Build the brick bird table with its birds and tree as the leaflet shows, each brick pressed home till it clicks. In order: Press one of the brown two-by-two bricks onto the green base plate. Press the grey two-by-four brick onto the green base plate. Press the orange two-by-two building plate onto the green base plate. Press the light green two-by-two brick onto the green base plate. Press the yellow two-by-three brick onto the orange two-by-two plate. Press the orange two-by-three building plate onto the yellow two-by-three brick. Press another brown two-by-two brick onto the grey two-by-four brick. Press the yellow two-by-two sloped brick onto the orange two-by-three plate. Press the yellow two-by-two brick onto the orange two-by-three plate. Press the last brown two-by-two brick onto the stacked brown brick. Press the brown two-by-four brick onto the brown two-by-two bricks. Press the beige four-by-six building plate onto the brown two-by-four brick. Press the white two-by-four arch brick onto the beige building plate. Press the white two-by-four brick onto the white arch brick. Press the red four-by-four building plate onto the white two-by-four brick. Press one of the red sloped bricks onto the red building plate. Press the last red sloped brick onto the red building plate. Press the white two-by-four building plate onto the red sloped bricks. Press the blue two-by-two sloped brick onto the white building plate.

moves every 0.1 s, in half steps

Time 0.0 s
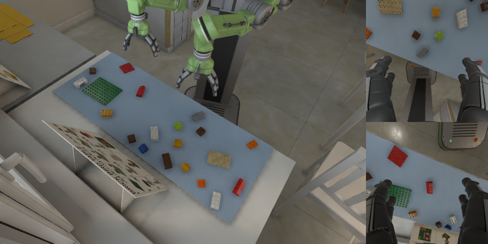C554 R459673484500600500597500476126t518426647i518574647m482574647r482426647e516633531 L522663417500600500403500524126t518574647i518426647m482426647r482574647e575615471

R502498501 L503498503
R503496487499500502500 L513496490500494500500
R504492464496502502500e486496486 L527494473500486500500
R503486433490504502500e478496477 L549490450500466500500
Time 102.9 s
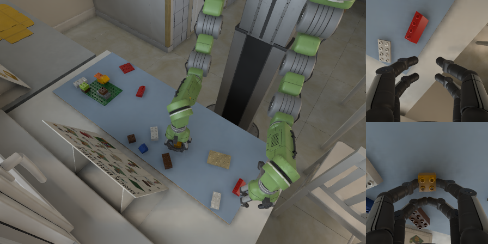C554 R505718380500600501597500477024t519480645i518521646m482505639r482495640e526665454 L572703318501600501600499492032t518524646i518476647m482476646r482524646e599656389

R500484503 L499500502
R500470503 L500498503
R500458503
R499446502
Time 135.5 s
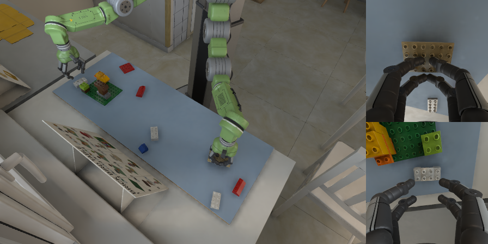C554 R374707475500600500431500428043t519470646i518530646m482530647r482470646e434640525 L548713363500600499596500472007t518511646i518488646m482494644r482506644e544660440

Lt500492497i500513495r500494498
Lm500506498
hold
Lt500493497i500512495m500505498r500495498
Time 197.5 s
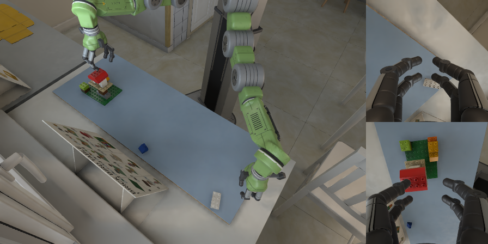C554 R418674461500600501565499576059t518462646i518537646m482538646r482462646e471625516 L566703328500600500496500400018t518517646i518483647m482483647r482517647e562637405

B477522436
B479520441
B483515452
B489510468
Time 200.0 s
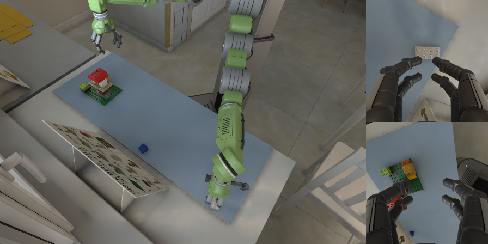C554 R421673487500600501579499562059t518462646i518538646m482538646r482462646e483625529 L539709325500600500476500403018t518517646i518483647m482483647r482517647e551638401

R488462581499516502500 L499552504e497518495
R486448595497524500500 L500532503
R488454594498524499500 L502518504
R489470579501516498500 L500508503t500498500i500503500m500503500r500497500
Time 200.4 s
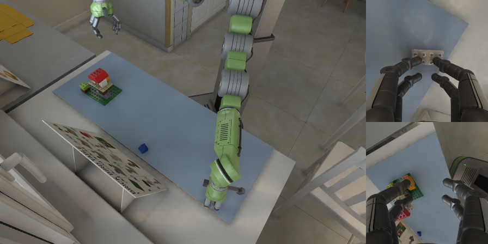C554 R417664504499600499587501550059t518462646i518538646m482538646r482462646e484623539 L538717325500600500476500403018t518517646i518483647m482483647r482517647e551641400

R492494553501508498500 L500506503t500495500i500505500m500505500r500495500
R497508529 L502504501m500505500r500495500
L502502501t500496500i500504500m500504500r500496500
R502504504 Lt500490496i500515494m500515494r500485494
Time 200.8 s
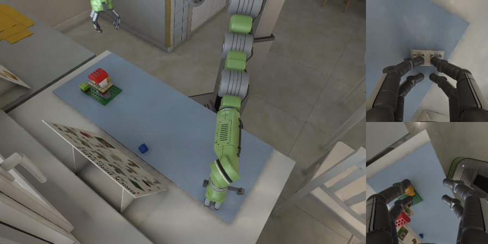C554 R416664511500600499589500546059t518462646i518538646m482538646r482462646e484623542 L538718325500600500476500403011t518513647i518486647m482487647r482512647e550641399

Lt500480490i500529485m500528485r500472485
Lt500480489i500532482m500528483r500472483
Lt500484492i500527486m500519489r500481489
Lt500487494i500523489m500515493r500485493
Lt500488495i500520491m500513494r500488494
Lt500490496i500519492m500511495r500489495
L502494504t500491496i500517493m500510496r500491496
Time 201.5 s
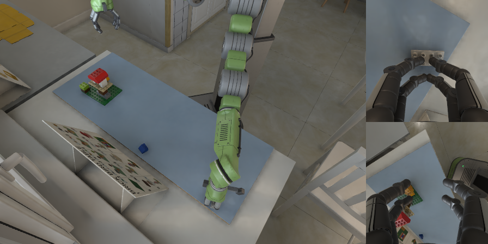C554 R416664511500600500589500546059t518462646i518538646m482538646r482462646e484623542 L538718325500600500476500403007t518510646i518487647m482494644r482505644e550641399

L502486504t500492496i500515493m500508496r500492496
L502470501t500493497i500513494m500506497r500494497
R502498504 L496458507t500494497i500511495m500504498r500496498
L473460532499502502500t500495498i500510496r500496499
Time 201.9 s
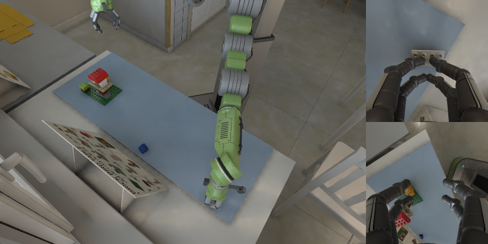C554 R416664511500600500589500546059t518462646i518538646m482538646r482462646e484623542 L538713325500600500476500403007t518511646i518488646m482494644r482506644e551640401

L446466559r500497499
L423468584500504500500r500496498
L408464596501506498500
L403462602503508500500i500509496r500496498
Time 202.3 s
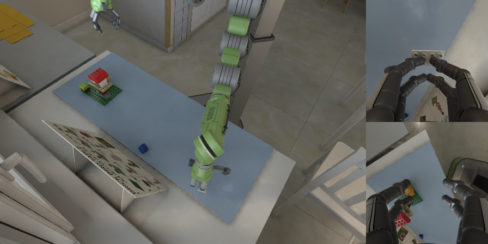C554 R416664511500600500589500546059t518462646i518538646m482538646r482462646e484623542 L523706340500600498473498404007t518512646i518489646m482494644r482506644e545647415

L403460602503508500500m500504499
L405462603503508500500
L403462602503508500500
L403464602503510500500
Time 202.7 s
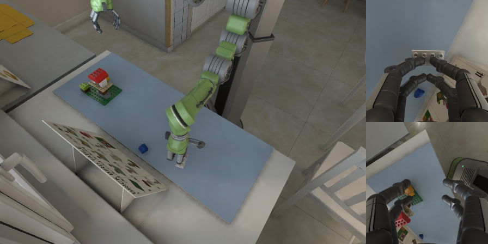C554 R416664511500600500589500546059t518462646i518538646m482538646r482462646e484623542 L502698361500600498468499405007t518512646i518489646m482494645r482506644e539648428

L402462603503510500500
L402464603503510500500t500495498i500508497m500503498r500497499
L402464603502510501500
L404464605502510501500i500507497
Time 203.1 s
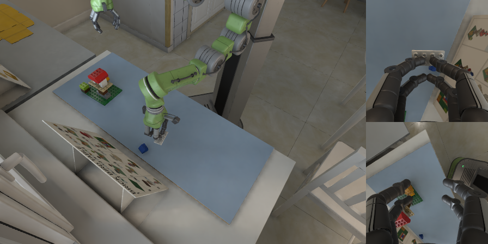C554 R416664511500600500589500546059t518462646i518538646m482538646r482462646e484623542 L481690382500600499461499408007t518512646i518489646m482494645r482506645e532646437

L404462605502510501500r500497499
L402464603502510501500
L402466603502510501500i500509497
L402468603502510501500
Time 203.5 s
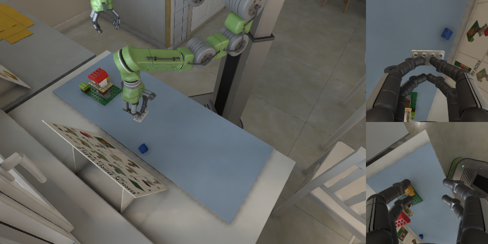C554 R416664511500600500589500546059t518462646i518538646m482538646r482462646e484623542 L460683403500600499454499411007t518512646i518489646m482493644r482507645e522642444

L404468605502508501500
L404468605502508501500
L404470605502508501500
L403472602502508501500i500507497m500503499
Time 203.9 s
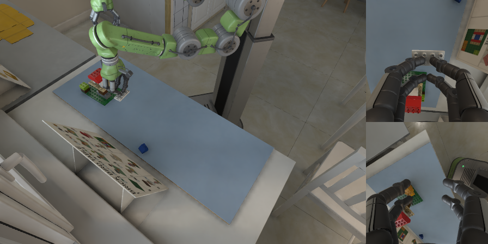C554 R416664511500600500589500546059t518462646i518538646m482538646r482462646e484623542 L439677424501600499449500414007t518512646i518489647m482493644r482507645e508636450

L402474603500508503500
L404478605500506503500t500496498m500502499r500498499
L406484601500504503500
L420492587i500506497
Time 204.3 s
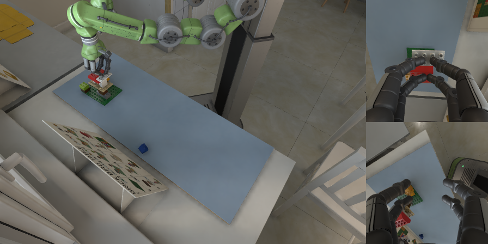C554 R416664511500600500589500546059t518462646i518538646m482538646r482462646e484623542 L417673446501600500445500416007t518512646i518489647m482493645r482507645e491628458

L437498567t500495498i500507497m500503499r500497499
L460502542t500494498i500509496m500505498r500495498
L478500523t500493497i500511495m500506497r500494497
L494502511
